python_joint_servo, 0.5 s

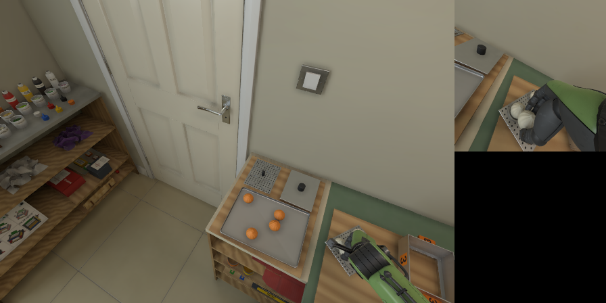R joints -27 40 106 -60 74, 325 -423 76, 0 1 -100, 66 -75 -1, 33, tips 16 23 124, 24 71 125, 6 71 125, -10 42 60. Torso joints 868. Base. Camera 128 -10 822, 67 -8 -74, -11 -99 0
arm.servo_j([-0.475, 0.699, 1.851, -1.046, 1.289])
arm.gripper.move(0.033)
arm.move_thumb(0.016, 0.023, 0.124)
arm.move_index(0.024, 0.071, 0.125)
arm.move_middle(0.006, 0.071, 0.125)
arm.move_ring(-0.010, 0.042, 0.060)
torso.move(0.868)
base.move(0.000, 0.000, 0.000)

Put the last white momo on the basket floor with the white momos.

arm.servo_j([-0.524, 0.771, 1.825, -1.061, 1.461])
arm.gripper.move(0.018)
arm.move_thumb(0.015, 0.027, 0.124)
arm.move_index(0.024, 0.068, 0.124)
arm.move_middle(0.006, 0.070, 0.124)
